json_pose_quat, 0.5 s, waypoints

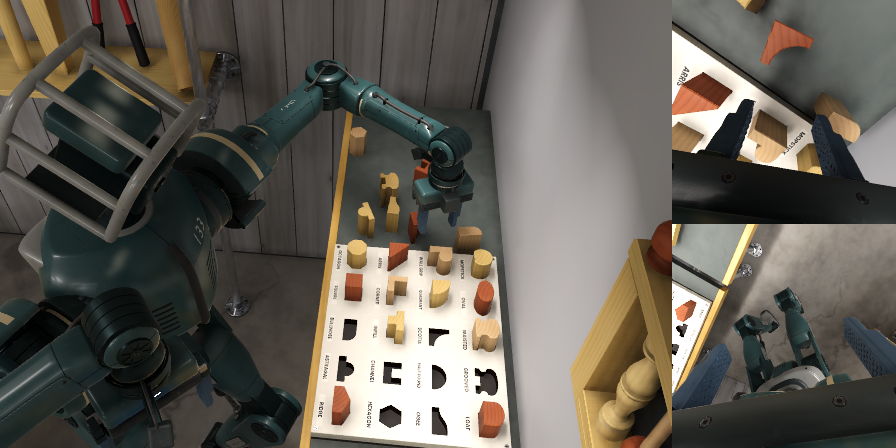R 290 -218 367, 0 0 -100, -35 -94 0, 110. L 362 488 100, 0 0 -100, 66 75 0, 58. Base. Camera 649 -426 1124, -34 58 -74, 86 51 1
{"right": {"position": [0.290, -0.218, 0.367], "rotation": [0.001, 0.985, -0.175, 0.000], "gripper": 0.110}, "left": {"position": [0.362, 0.488, 0.100], "rotation": [0.001, 0.354, 0.935, -0.001], "gripper": 0.058}, "base": [0.000, 0.000, 0.000]}

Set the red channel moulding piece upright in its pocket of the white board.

{"left": {"position": [0.266, 0.650, 0.097], "rotation": [-0.002, 0.065, 0.998, 0.001]}}
